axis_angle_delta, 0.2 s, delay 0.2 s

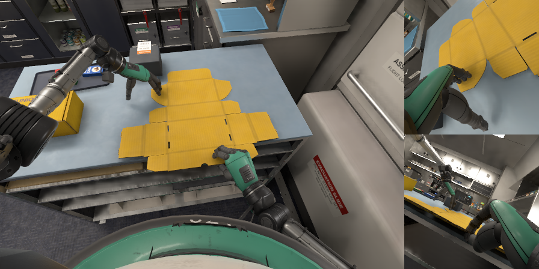R 337 -18 35, 60 54 -60, 57 24 78, 0, tips 15 35 123, 18 47 122, 6 49 125, -10 41 57, -22 41 51. L 585 262 22, -3 9 -100, -40 91 10, 96, tips 15 10 124, 21 -104 125, 4 -105 125, -13 -105 122, -28 -103 103. Base. Head 4 56. Camera 80 5 557, 54 4 -84, 7 -100 0

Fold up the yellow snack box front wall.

right position: 1.7 0.6 5.0; rotation: -0.02 1.00 -0.03 6.0; thumb: 0.3 2.6 -1.1; index: 0.2 -1.0 -0.5; middle: -0.3 -1.7 -1.1; ring: -0.1 0.1 -0.1; little: 0.0 0.0 0.0
left position: 0.0 0.1 -0.5; rotation: 0.79 0.61 0.12 1.2; gripper: 9.6; thumb: 0.0 0.0 0.0; index: 0.0 0.1 0.0; middle: -0.2 -0.4 0.0; ring: 0.0 0.0 0.0; little: 0.0 0.0 0.0
